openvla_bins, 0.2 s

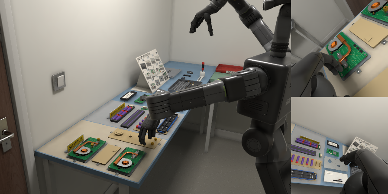R 280 -325 1306, -2 93 37, -70 -28 65, 96, tips 15 -12 123, 21 106 124, 4 106 125, -13 107 122, -28 104 102. L 7 207 1275, -3 93 37, 53 -30 80, 53, tips 15 -13 124, 24 -81 125, 6 -81 125, -10 -40 66, -21 -40 59. Base. Camera 725, 3 -93 -37

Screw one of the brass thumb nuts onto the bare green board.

128 128 128 128 128 128 255 128 128 128 128 128 128 128 128 128 128 128 128 128 128 128 142 127 148 128 133 129 140 128 128 128 128 128 128 128 128 128 128 128 128 128 128 128 128 128 128
